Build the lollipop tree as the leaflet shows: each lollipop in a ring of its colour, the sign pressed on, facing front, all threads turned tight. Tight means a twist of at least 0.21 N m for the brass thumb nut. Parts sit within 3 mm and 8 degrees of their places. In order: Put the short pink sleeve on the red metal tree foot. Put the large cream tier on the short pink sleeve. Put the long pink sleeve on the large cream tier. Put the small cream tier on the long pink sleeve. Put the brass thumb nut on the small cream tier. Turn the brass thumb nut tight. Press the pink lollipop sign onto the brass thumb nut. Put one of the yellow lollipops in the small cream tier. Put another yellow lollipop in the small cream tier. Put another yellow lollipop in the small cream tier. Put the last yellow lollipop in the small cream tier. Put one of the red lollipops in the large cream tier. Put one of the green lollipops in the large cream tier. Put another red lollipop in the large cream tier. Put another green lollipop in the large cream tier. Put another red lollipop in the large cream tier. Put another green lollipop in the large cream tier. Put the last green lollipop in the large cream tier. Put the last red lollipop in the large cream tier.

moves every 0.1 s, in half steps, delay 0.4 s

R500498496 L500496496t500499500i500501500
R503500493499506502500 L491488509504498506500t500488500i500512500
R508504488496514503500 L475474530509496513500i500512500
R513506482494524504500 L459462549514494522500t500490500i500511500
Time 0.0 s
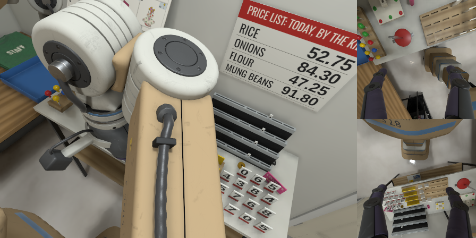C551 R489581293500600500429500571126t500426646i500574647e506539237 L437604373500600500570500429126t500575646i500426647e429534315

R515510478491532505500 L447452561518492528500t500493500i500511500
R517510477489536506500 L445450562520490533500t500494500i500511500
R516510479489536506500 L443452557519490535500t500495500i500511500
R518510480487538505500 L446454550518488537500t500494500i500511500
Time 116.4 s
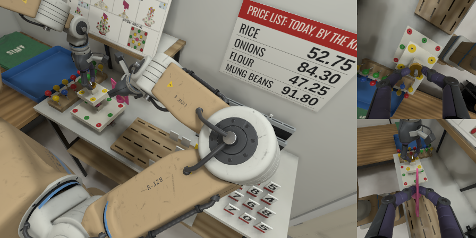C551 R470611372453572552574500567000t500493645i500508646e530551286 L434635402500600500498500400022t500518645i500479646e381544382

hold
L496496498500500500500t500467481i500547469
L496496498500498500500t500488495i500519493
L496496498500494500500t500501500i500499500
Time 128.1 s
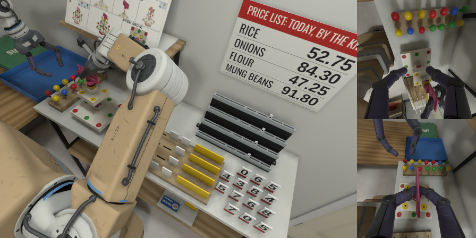C551 R434623402443573538552496585000t500495644i500508644e502559326 L400626410534594506552476582040t500529646i500472646e324560394

R502532496
R503534495
R503534495
hold
hold
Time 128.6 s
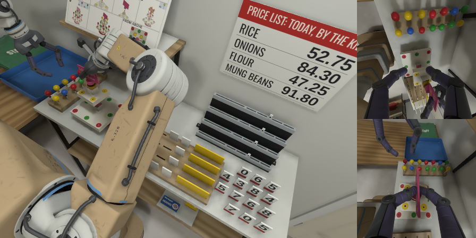C551 R434623403443573538552496585000t500495644i500508644e502559326 L400626410534594506552476582040t500529646i500472646e324560394

R502532496
R502528496
R502522496
R502518496
R502514496
R502508496
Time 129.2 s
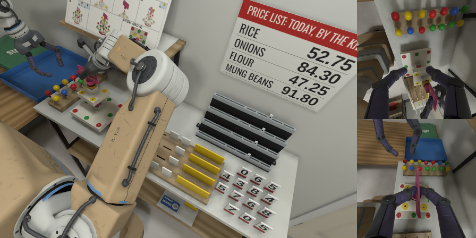C551 R434623402443572539552496585000t500496643i500508644e502560326 L400626410534594506552476582040t500529646i500472646e324560394

R502504496
R502500496
R502496496
R502496496
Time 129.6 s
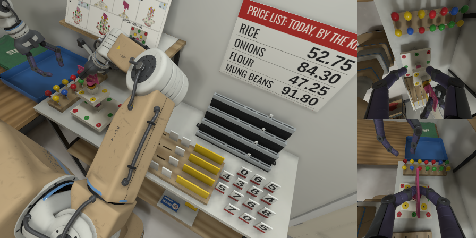C551 R434623402443573538552496585000t500495644i500508644e501559326 L400626410534594506552476582040t500529646i500472646e324560394

R502494496
hold
R502492496
R502496496
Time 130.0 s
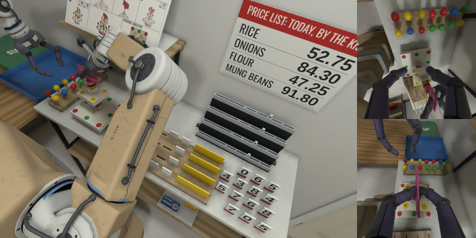C551 R434623402444574537552497585000t500495644i500508645e501559326 L400626410534594506552476582040t500529646i500472646e324560394

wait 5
Rt500525484i500464475 L495508515504490497500
Rt500505498i500492497 L488520536505482494500
Rt500498500i500501500 L481530555509472491500
Rt500497500i500503500 L477536564510468489500
Rt500493500i500506500 L477538569511464490500
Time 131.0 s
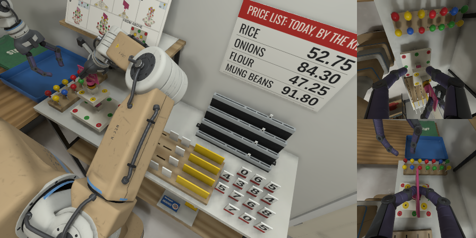C551 R434623402444574537552497585000t500495644i500508645e501558326 L400626410534594506552476582040t500529646i500472646e323559394

R503496495t500491500i500507500 L477540569511464490500
R513482486t500493501i500505501 L478538567511464490500
R525466479i500503501 L479534563510466489500
R535454477502502501500 L484526548509474491500
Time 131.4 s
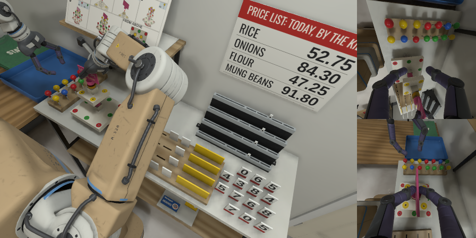C551 R434622402444574537553497585002t500492645i500510646e501558326 L397632421537591517536469588040t500528646i500472646e319566395

R540454475502506501500 L488518536508480493500
R547472469501514503500 L493508521506488496500
R555496466501522503500 L497504512
R562532467502530505500 L500500504503496499500
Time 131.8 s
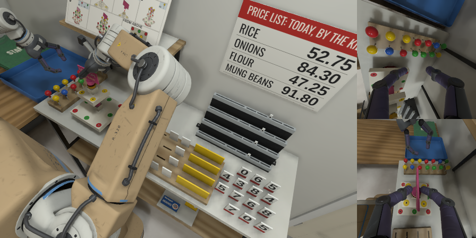C551 R436619401444574537553497585017t500483645i500516646e503556323 L393640436538587531511462592039t500528646i500472646e316573397

R564562470502534505500
R564580472501536507500 L500498496500500500500
R558578474501536507500
R547564480502530505500
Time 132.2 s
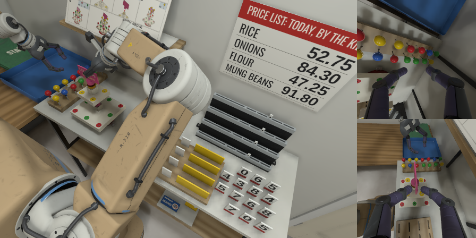C551 R446614395447573543560497580017t500483646i500517646e512552315 L391644442537585538501459591039t500528646i500472646e315576397

R534546483501522503500
R521528488502514501500
R514518493500508500500
R506506496500504500500
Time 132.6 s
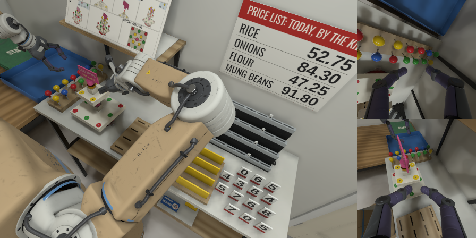C551 R458628391456570557578499562017t500483646i500517646e523559310 L391644442537585538500459591039t500528646i500472646e314577397

hold
hold
hold
hold
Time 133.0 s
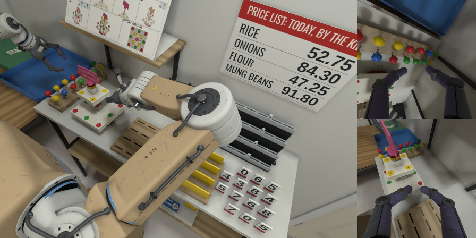C551 R464636389462568562585500553017t500483646i500517646e526563309 L391644442537585538500459591039t500528646i500472646e314577397

hold
B498498495
R502498496 B494493481
B488488463
B484484452
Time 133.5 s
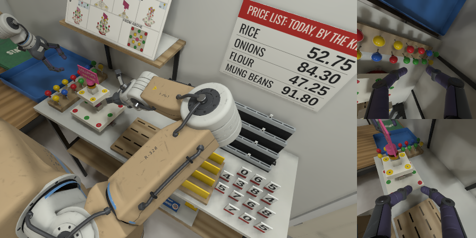C551 R464636389462569562585500552017t500483646i500517646e526563309 L391644442537585538500459591039t500528646i500472646e314577397

B483484452
B488488464
R496498503 B494494483
hold
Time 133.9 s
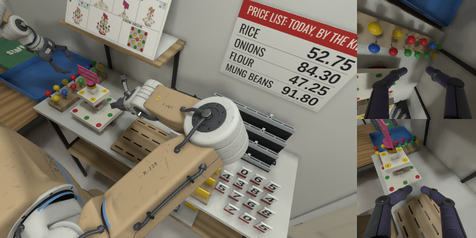C551 R471636380467569564589500546017t500483646i500517646e528563300 L402644439540585536506459591039t500528646i500472646e321576399

hold
hold
L501494494
hold
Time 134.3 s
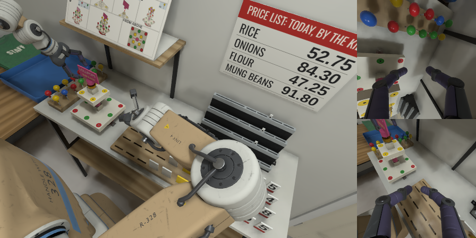C551 R480636369472568567592500539017t500483646i500517646e529563281 L415643433542585533514458590039t500528646i500472646e333576401

hold
hold
hold
hold
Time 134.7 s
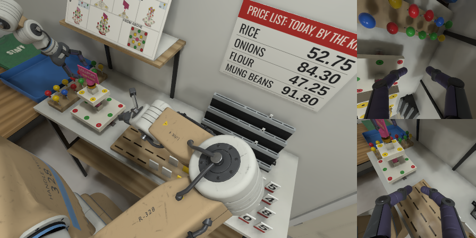C551 R479636369472569567592500539017t500483646i500517646e529563281 L415644433543585532514459590039t500528646i500472646e333577400

L501498498i500501500
R498492495504508502500 L502504510503492499500t500497500i500505499
R495488496505516503500 L504514524506484496500t500488497i500518495
R494488495507516503500 L508524539511476496500t500496499i500507498
R494490495506514501500 L510530549513470495500t500502501i500496501
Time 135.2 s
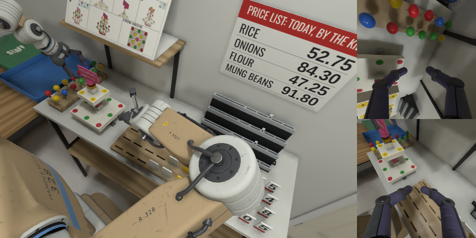C551 R479636370472569567592500539017t500483646i500517646e529563282 L415644433543585532514459590039t500528646i500472646e333576400

R498492495504510500500 L510532553514468493500i500491503
R498494495504508502500 L510532555514466493500e543526522
L510534553514466493500e549528523
R499496497 L512534554514466493500e559520521
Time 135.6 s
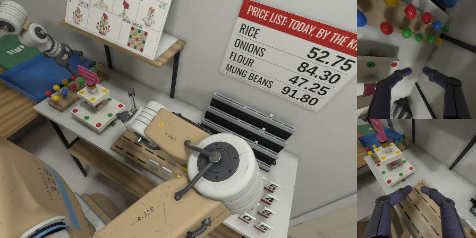C551 R479635369476566571595500531017t500483646i500517646e528562282 L416647439540583540504455589020t500521644i500484644e335577402

L512534554514466493500e562518518
L510532553514468493500
L509530548513470495500
L506528545513472495500
